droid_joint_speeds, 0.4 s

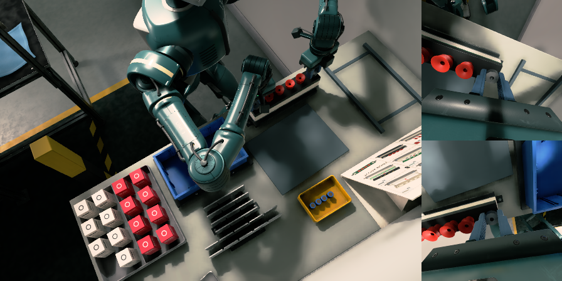R joints 99 37 -91 133 98 -89 133, 296 -99 110, 0 0 -100, -61 -79 0, 25. L joints 91 30 -84 105 92 -96 -133, 425 84 112, 0 0 -100, 47 88 0, 25. Torso joints 358. Base. Camera 479 -546 1028, -26 28 -92, 89 43 -13

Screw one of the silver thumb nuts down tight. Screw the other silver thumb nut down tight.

[0.02, 0.01, -0.02, 0.01, 0.00, 0.02, 0.82, 0.67, -0.03, 0.00, 0.03, 0.00, -0.02, -0.02, -0.82, 0.66, 0.000, 0.000, 0.000, 0.000]
